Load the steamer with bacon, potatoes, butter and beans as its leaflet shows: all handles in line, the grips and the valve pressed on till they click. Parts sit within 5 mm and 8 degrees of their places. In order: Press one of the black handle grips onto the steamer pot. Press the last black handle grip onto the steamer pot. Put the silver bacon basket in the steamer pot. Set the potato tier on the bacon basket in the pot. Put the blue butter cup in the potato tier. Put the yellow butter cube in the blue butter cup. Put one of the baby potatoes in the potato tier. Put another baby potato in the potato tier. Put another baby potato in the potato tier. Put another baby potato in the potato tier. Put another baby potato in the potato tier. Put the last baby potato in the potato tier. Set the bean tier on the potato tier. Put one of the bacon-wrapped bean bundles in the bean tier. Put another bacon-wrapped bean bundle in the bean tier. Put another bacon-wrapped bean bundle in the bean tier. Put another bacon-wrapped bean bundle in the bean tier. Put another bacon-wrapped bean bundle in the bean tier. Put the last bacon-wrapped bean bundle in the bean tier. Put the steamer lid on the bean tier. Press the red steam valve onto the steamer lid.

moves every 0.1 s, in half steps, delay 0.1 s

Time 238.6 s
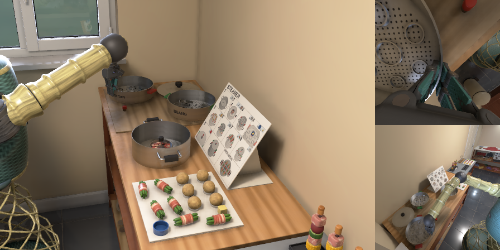C527 R407716768500600500424500435006e430622656

R500496498
R499480496
R502460491500502500500
R510438469500506498500e509460465
R519424447503510495500
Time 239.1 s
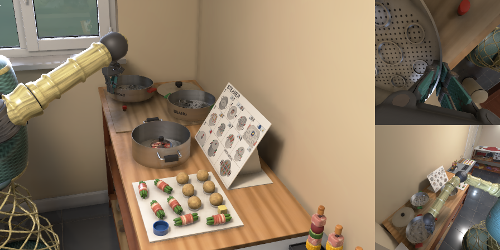C527 R408711767499600498424498435006e430620655

R525428425503512497500
R528440412502514498500e530440412
R531456405501516496500e531448407
R533464403501518496500e527450404
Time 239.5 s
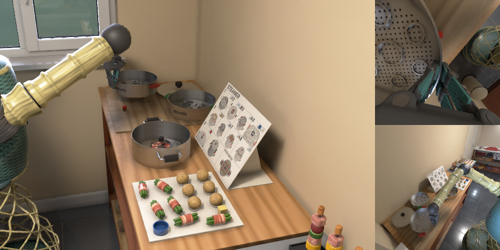C527 R413698750499600499418499443006e436608640

R532468399501518496500e524454403
R534472399501516496500
R534476399501516496500
R533478397501516496500e515466399
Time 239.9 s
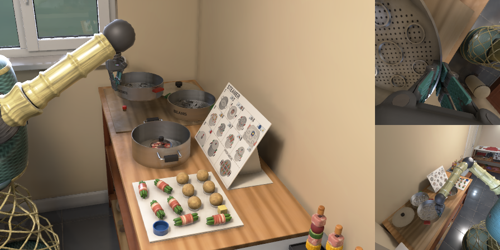C527 R420692728500600499411499455006e442599619

R533480397501518496500e515472397
R533482397501518496500e509474398
R533484397501516496500e505476397
R533486397499516496500e501480398
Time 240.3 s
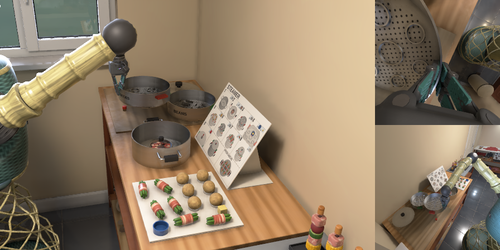C527 R427689706500600500405500467006e446594597

R533486397499518494500e498484396
R533488397501518494500
R533488397501516496500
R533488395499516496500e491498391
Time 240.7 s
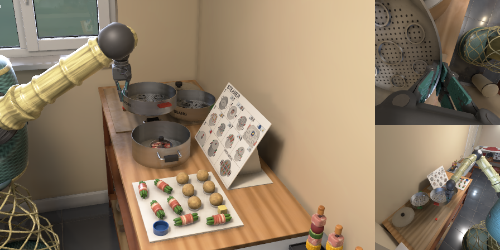C527 R434687684501600500402501480006e446592573

R533490397499518494500e489504392
R533492397501518494500e483506391
R533496397501518496500e481512392
R531498397499518496500e481520394
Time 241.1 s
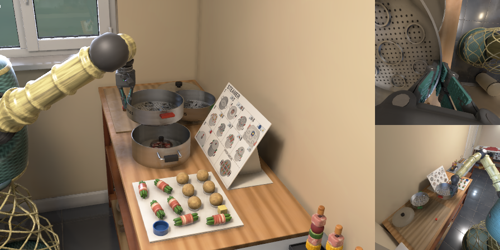C527 R442686661501600500400501494006e444593549

R531506404499516494500
R527514417499514494500
R519516443499508494500
R510516469499504496500
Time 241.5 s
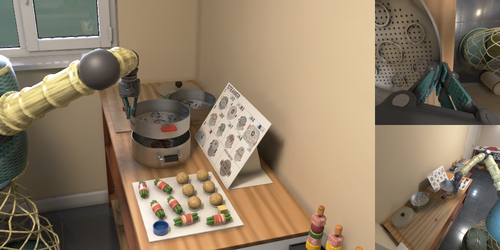C527 R448688641501600500400501506006e441599527

R504512489
hold
R500498500499500494500
hold
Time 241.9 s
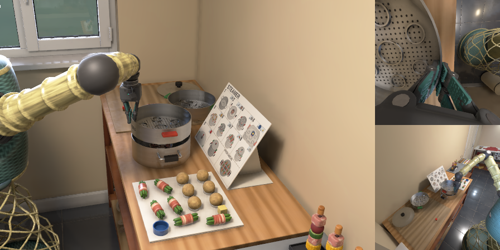C527 R449691639501600500400501507006e440601524

R498496502499500494500
Re502502500
R498496500501500494500
hold
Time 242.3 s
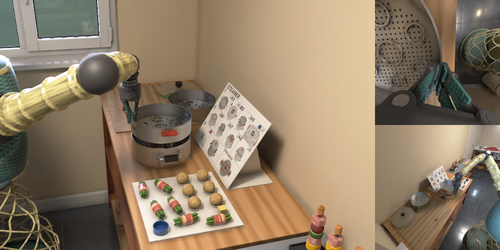C527 R449691639503600499400503507006e441601524

R500496500
hold
R498506502
R498514502
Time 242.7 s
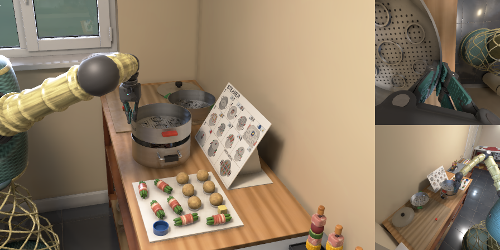C527 R449691639503600500400503507006e441602523

R498516502
R498514500
R498512500
R498510500
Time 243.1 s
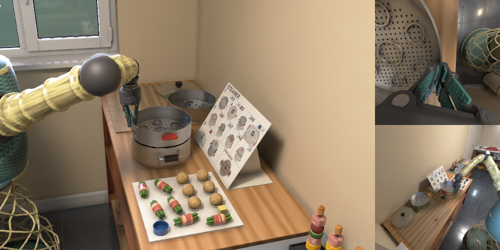C527 R449695639503600500400503507006e442602525

R500506500
hold
R498498500499502496500
hold
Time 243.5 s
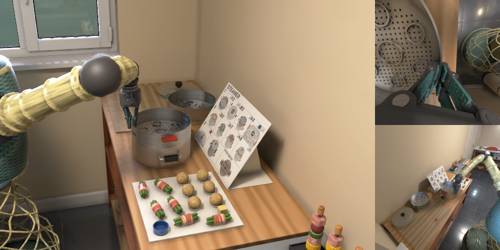C527 R449697639503600500400503507006e442603525

hold
R500500502500500500513
hold
hold
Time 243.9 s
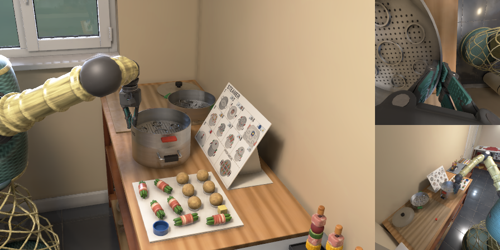C527 R449697639502600500400502508014e442603525

R498500500
R498496500
R498484500
R500466500
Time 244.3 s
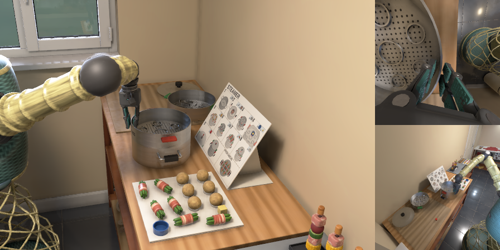C527 R448696639503600500400503508019e442603525

R500444500e485486489
R498430500e483484487
R498440500e484484491
R500456502e489486496
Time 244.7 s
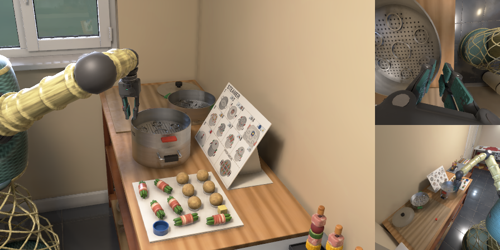C527 R448684639503600500400503508019e439600523

R500478502e496494499
hold
R498500500
hold
hold
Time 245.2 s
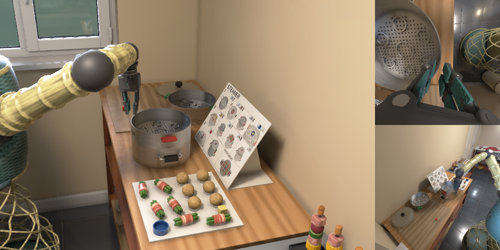C527 R448680639503600500400503508019e438598522

hold
B501500496
B504500485
B507500470
R502500498 B511500455
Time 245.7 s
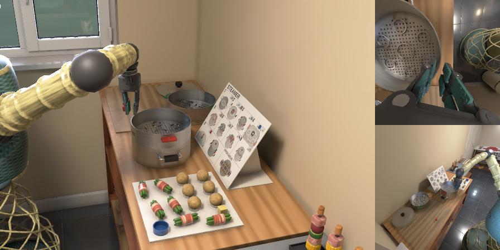C527 R449680637503600500401503510019e436598520

R501500496 B514499443
B515499435
R498498498 B516499431
B517499431
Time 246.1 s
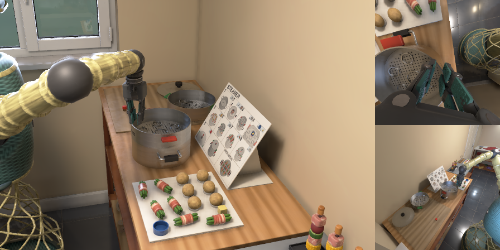C527 R457680613503600499403503526019e424598500

B516499435
B514499443
B511499454
B507500468
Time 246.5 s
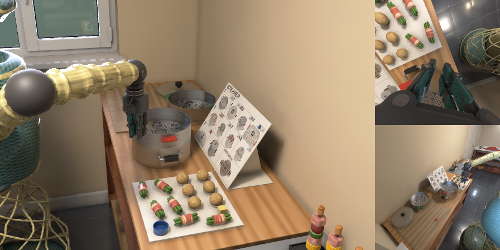C527 R460680585503600499410503544019e406598480

R501500504 B504500484
R501500506
R501500506
hold
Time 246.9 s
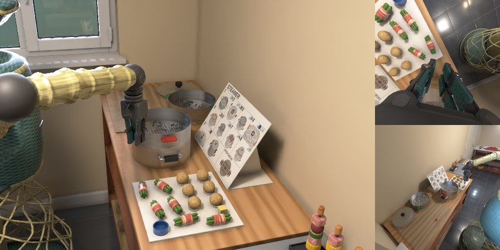C527 R460680576503600499413503549019e400598475

hold
hold
hold
R507506484500502500540
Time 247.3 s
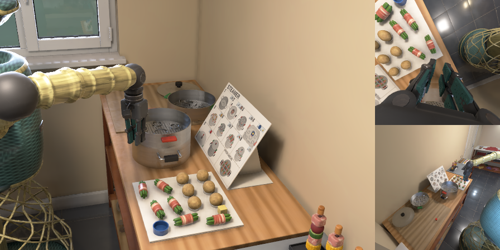C527 R460680576503600499413503549019e400598475

R514512462500502500540
R525520433500504500540
R535528413500506502533e473550449
R537532404500508502500e472558447
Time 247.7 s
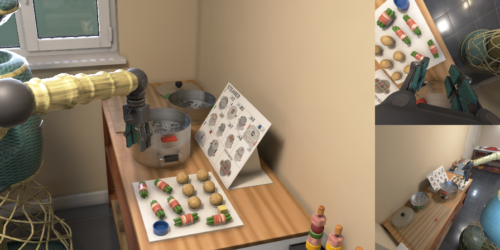C527 R463683568503600499414503551060e397602470

R538534402500508500500e471554451
R538532402500508500500e470550455
R537532402500508500500e471548461
R538536402498508500500e475546467
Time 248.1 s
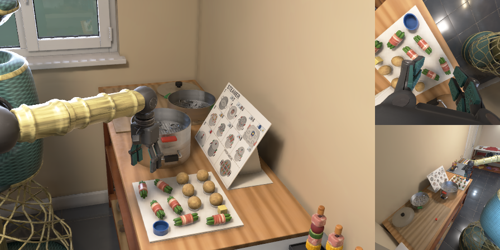C527 R471690547501600500417501556068e391614459

R539540404498506500500e477544470
R538544408498506500500e482542475
R534552411498506500500
R530562422500506500500
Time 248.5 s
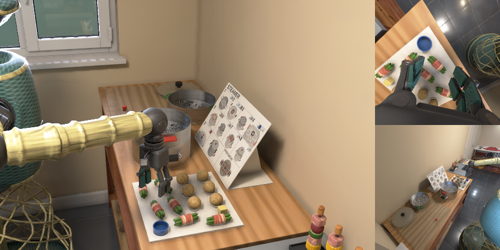C527 R479699526500600500420500560068e386624452

R526566437500506500500
R516556462
R507540484
R502520498
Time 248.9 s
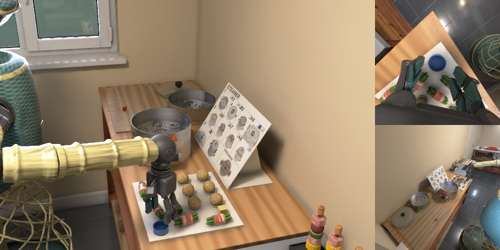C527 R485712512499600501422499563068e385630450

R498508502
R498502502
hold
hold
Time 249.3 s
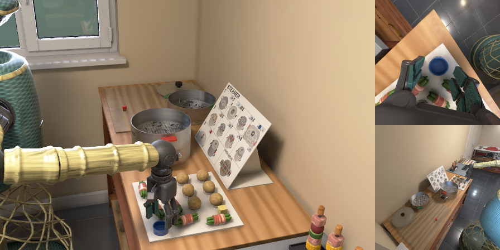C527 R485715511500600500422500563068e385631450

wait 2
R498516502e502510498
R497534503e503514497
R496538501e506512499
R498530500e506508501
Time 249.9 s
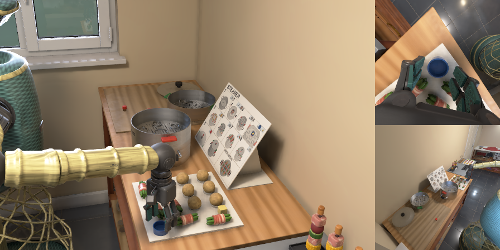C527 R484719512500600500422500563068e386633450

R498516502
hold
hold
R500498500500500500481
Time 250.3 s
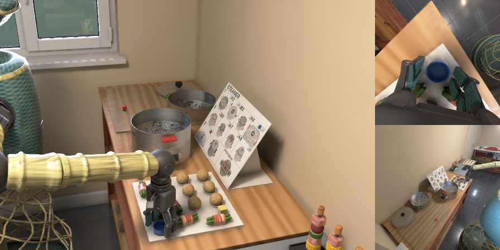C527 R484723512500600500422500563068e386634450

hold
hold
hold
R498496502500500500497
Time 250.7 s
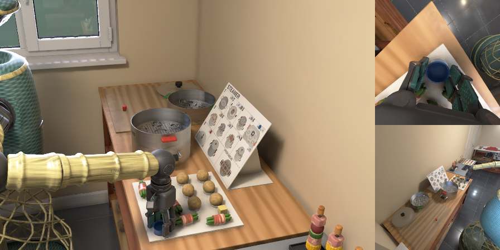C527 R484723512500600500422500563051e386634450

R499480504
R500460508
R498436529500502500500
R497422554498504500500e512464516
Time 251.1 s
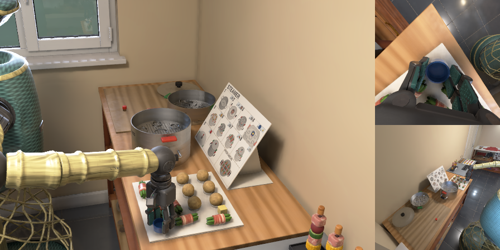C527 R484719512500600500422500563050e386632450

R497424574498506500500
R496436587500508500500
R496444595500508500500
R494450597500508500500e540450545
